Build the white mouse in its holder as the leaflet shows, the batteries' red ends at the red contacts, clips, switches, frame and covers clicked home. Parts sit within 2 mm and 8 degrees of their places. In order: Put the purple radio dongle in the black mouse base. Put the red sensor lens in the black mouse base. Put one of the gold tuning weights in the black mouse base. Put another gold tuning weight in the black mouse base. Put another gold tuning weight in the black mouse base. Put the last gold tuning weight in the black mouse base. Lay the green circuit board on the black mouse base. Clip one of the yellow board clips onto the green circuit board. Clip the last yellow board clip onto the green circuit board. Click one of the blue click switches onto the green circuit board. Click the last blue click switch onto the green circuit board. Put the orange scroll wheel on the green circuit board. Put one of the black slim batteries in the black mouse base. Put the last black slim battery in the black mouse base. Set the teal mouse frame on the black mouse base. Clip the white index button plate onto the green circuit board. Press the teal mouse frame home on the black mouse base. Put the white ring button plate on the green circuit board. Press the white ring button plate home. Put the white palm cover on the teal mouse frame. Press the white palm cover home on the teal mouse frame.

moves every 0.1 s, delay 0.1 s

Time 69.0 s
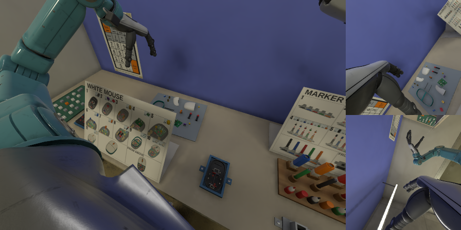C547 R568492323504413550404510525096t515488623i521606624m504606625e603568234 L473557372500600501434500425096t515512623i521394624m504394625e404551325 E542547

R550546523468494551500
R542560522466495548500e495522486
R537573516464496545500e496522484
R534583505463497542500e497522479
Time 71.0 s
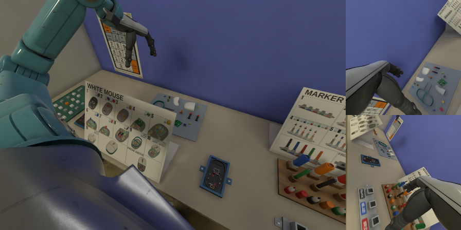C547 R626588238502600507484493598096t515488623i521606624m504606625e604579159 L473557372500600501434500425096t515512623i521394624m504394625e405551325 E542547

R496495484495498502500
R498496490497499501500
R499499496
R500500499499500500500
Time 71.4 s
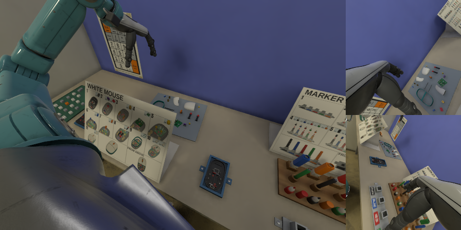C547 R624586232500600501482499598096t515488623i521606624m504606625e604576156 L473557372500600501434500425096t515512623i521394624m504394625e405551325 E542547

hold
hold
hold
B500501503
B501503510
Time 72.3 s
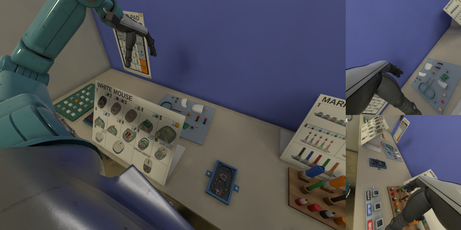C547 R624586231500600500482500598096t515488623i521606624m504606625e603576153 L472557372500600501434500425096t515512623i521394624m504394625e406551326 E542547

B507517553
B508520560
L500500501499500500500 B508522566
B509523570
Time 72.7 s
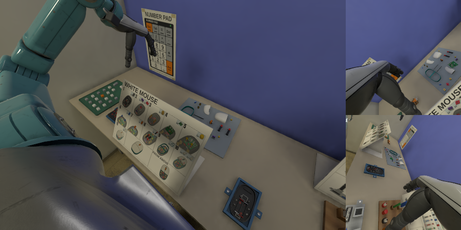C547 R624586231500600500482500598096t515488623i521606624m504606625e602576151 L472557372500600501434500425096t515512623i521394624m504394625e408551326 E542547

B509524573
L500500499 B509525576
B509526578
B509526579
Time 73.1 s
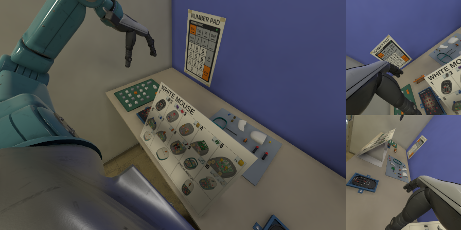C547 R624586231500600500482500598096t515488623i521606624m504606625e602576151 L472557372500600500434500425096t515512623i521394624m504394625e408551327 E542547

B510526578
B510525575
B509523572
L500500500 B508522568
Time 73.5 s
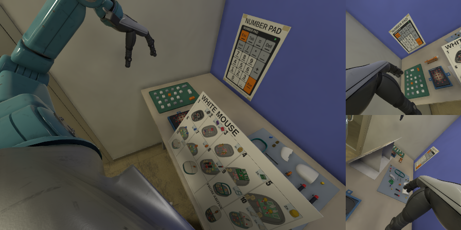C547 R624586231500600500482500598096t515488623i521606624m504606625e603576151 L473557371500600500434500425096t515512623i521394624m504394625e408551326 E542547

B507521563
B507519556
B507516549
B506513542
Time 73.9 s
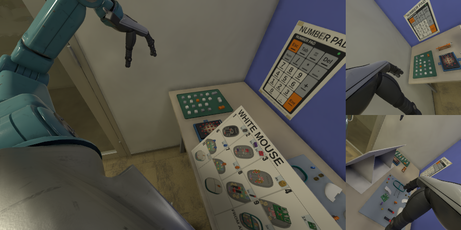C547 R624586231500600500482500598096t515488623i521606624m504606625e603576152 L473558372500600500434500425096t515512623i521394624m504394625e407551326 E542547

B504511534
B503508525
B502505516
hold
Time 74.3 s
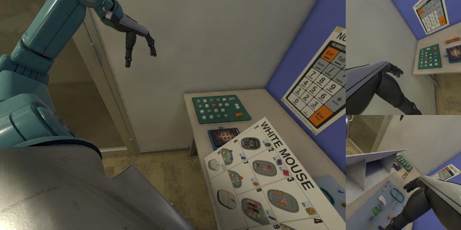C547 R624586231500600500482500598096t515488623i521606624m504606625e604576154 L473558372500600500434500425096t515512623i521394624m504394625e406551325 E542547

hold
hold
hold
hold
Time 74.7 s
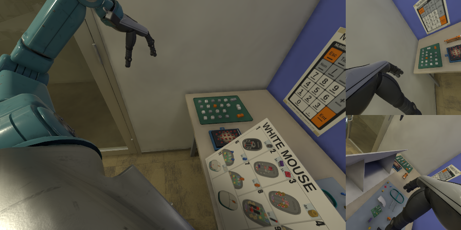C547 R624586231500600500482500598096t515488623i521606624m504606625e604576156 L473557372500600500434500425096t515512623i521394624m504394625e404550326 E542547

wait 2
E499500
E489500
E470501
E443502
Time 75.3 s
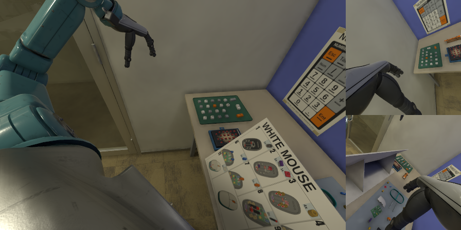C547 R624586233500600500480500598096t515488623i521606624m504606625e605576157 L471557371500600500435500424096t515512623i521394624m504394625e403550324 E541547

E415503
E389504
E368505
E351505
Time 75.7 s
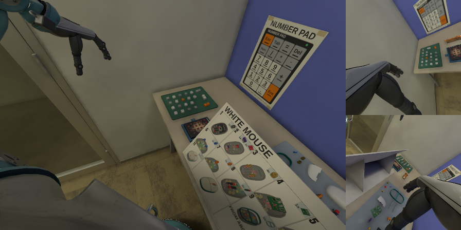C548 R617586272500600500450500587096t515488623i521606624m504606625e623576194 L427557354500600500463500407096t515512623i521394624m504394625e379550288 E522548

E340506
E335506
E336506
E344506
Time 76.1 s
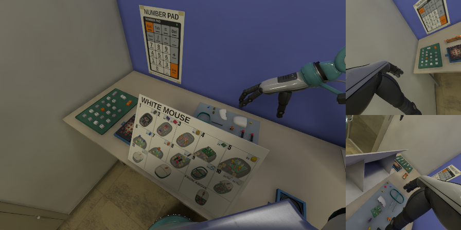C550 R564585337500600500406500535096t515488623i521606624m504606625e619575280 L366557279500600500530500405096t515512623i521394624m504394625e371550197 E483549

E358505
E378504
E402503
E431502
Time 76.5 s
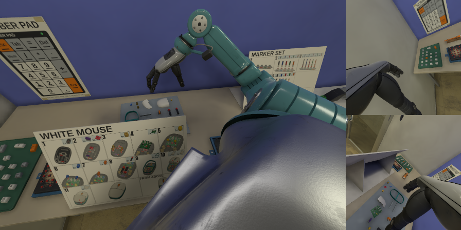C551 R487585354500600500404500471096t515488623i521606624m504606625e565575342 L365556187500600500582500443096t515512623i521394624m504394625e419549125 E445550

E460502
hold
hold
hold
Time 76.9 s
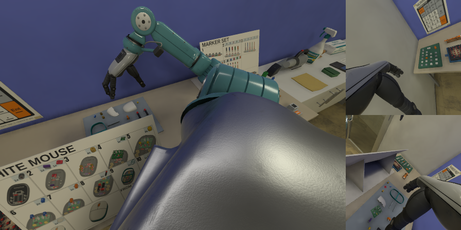C551 R459585347500600500414500449096t515488623i521606624m504606625e537575354 L380556156500600500593500464096t515512623i521394624m504394625e447549108 E431551

hold
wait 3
Ri499500500m500493500
Ri497500500m500467494
Ri495500500m501444473
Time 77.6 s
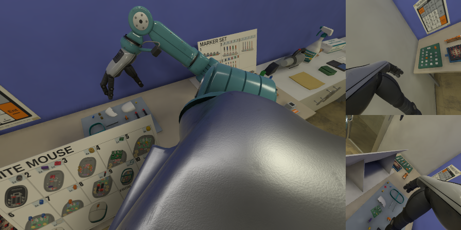C551 R458585346500600500415500448096t515488623i521606624m504602625e536575354 L380556155500600500594500465096t515512623i521394624m504394625e448549108 E431551

Ri495500500m502449457
Rm502472460
Rm501491477
Rm500497491
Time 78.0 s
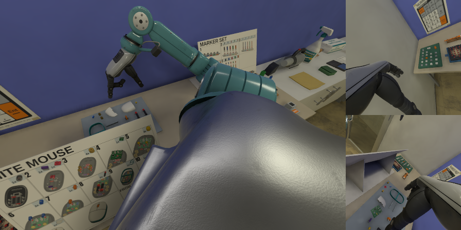C551 R458585346500600500415500448072t515488623i515605624m506545582e536575354 L380556155500600500594500465096t515512623i521394624m504394625e448549108 E431551

Rm500499495
hold
hold
hold
hold
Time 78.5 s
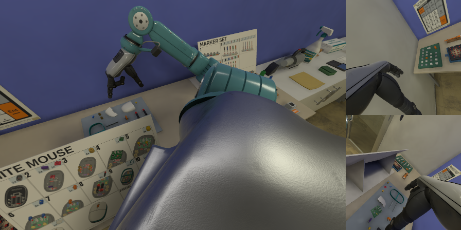C551 R458585346500600500415500448072t515488623i515605624m506543575e536575354 L380556155500600500594500465096t515512623i521394624m504394625e448549108 E431551

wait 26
R501510500t500505502i500489502
R501522501t500511501i500483500
R502535502t500511501i500484497
R502545502t500511500i500488490
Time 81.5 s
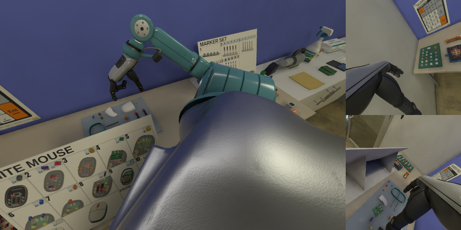C551 R458591347500600500415500448057t515495625i515591625m506543575e537577353 L380556155500600500594500465096t515512623i521394624m504394625e448549108 E431551

R503553502t500510495i501489483
R503556502t500511489i501490487
R504558503501501500500t500512483i501490492
R505556504t500510486i501490498
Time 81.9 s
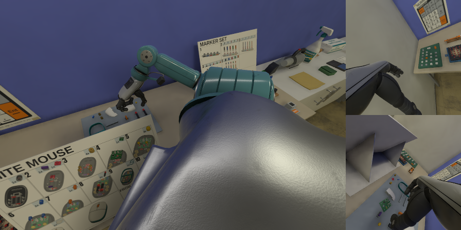C551 R460614348500600500415500448035t516510617i516577608m506543575e542586345 L380556155500600500594500465096t515512623i521394624m504394625e448549108 E431551

R505548503t501511492i501495500
R504539502t501510497i500495500
R502529501t501509499i500498500
R501521501t500503499i501495498m500500498
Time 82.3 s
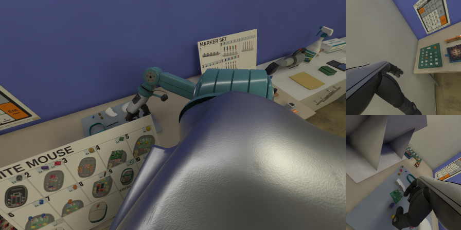C551 R461634349500600500414500449018t517523606i517569608m506543575e545593338 L380556155500600500594500465096t515512623i521394624m504394625e448549108 E431551

R500511500t500496500i500498500m500501500
Rt500501500
Ri500500501m500500501
hold
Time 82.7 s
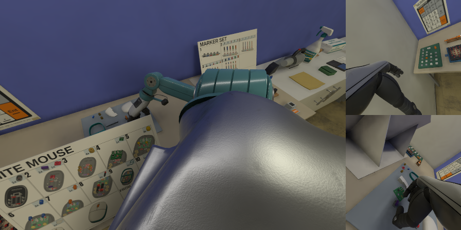C551 R461638349500600500414500449016t517524606i517566608m506544574e545594337 L380556155500600500594500465096t515512623i521394624m504394625e448549108 E431551

Rt500502499i500496499
Rt501509497i502489496m500500497
Rt500502500i500498500m500501500
Rt500500501i499503501m500500501
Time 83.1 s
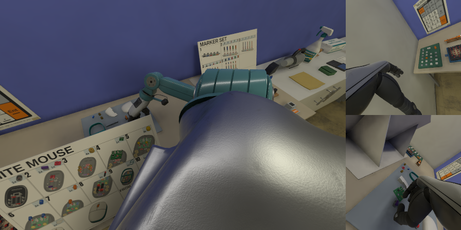C551 R461638349500600500414500449006t517530605i519560606m506543573e545594337 L380556155500600500594500465096t515512623i521394624m504394625e448549108 E431551

Rt500497502i499506502
hold
R500501500500501500500
R499505499500503500500
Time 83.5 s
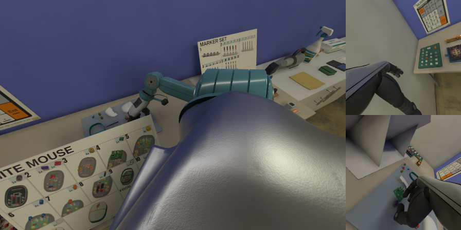C551 R461638349500600500414500449011t517529607i518565608m506543575e545594337 L380556155500600500594500465096t515512623i521394624m504394625e448549108 E431551

R498510498500505500500
R498512498500504500500
R499512499
R500511500
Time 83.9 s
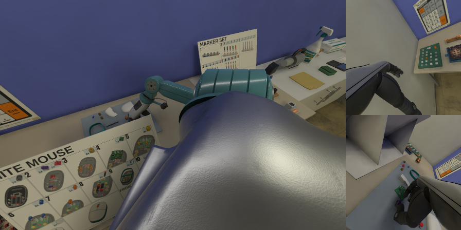C551 R461642348500600500411500454011t517528607i518565608m506543575e546596335 L380556155500600500594500465096t515512623i521394624m504394625e448549108 E431551

R500510500e498505494
R500506500
hold
hold
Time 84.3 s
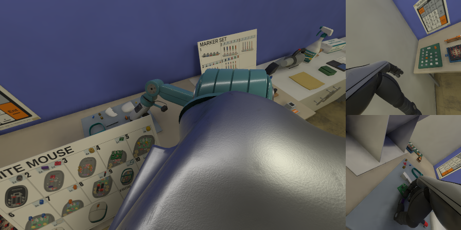C551 R461645348500600500411500454011t517528607i518565608m506543575e545597333 L380556155500600500594500465096t515512623i521394624m504394625e448549108 E431551

Rt500503500i500497500
Rt500505500i500495500
hold
Ri500495500
Rt500502500i500495500
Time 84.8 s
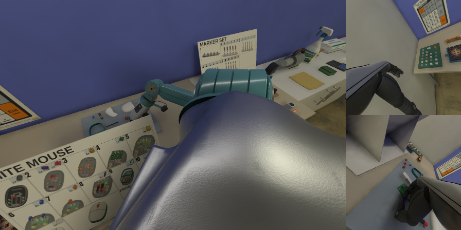C551 R461645348500600500411500454005t517533607i518561608m506543574e545597333 L380556155500600500594500465096t515512623i521394624m504394625e448549108 E431551

Rt500497500i500495500
Rt500499499i500499499
Rt501502498i501498498m500500498
Rt501506497i501497497m500500497
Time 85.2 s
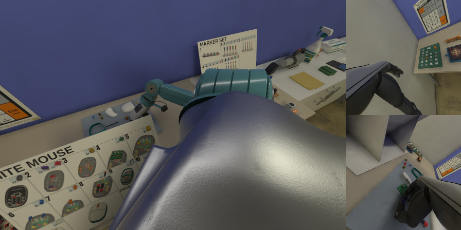C551 R461645348500600500411500454005t517531607i518558608m506543574e545597333 L380556155500600500594500465096t515512623i521394624m504394625e448549108 E431551

Rm500500497
Rt500505498i500495498m500500497
Rm500500497
Rm500500497
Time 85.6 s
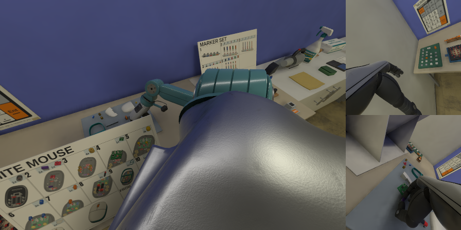C551 R461645348500600500411500454002t518534605i518558607m506543571e545597333 L380556155500600500594500465096t515512623i521394624m504394625e448549108 E431551

Rm500500497
Rm500500497
R500499500
R500492500m500500497
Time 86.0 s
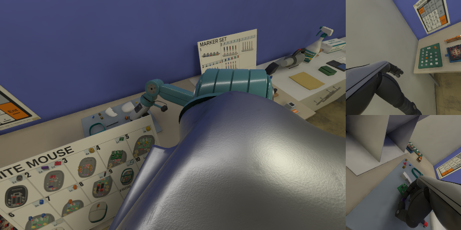C551 R461645348500600500411500454002t518534606i518558607m506543567e545597333 L380556155500600500594500465096t515512623i521394624m504394625e448549108 E431551

R500483499
R503479498
R509480497m500501498
R521486492502501500500
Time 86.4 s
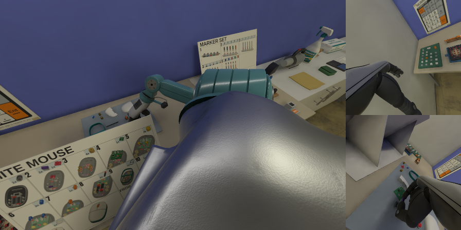C551 R462638348500600501411500454002t518534606i518558607m506543564e546596334 L380556155500600500594500465096t515512623i521394624m504394625e448549108 E431551

R535491486504501501500
R548493480505501501500e548494469
R555494477506501501500e552491458
R558496475506501501500e553486449
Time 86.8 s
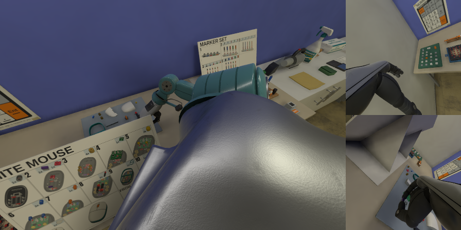C551 R478634341498600507411502455002t518534606i518558607m506544563e561593327 L380556155500600500594500465096t515512623i521394624m504394625e448549108 E431551

R560498475506501500500e550480442
R560501475506501500500e544475435
R559504476506500500500e531480423
R559508476506500501500e521476419
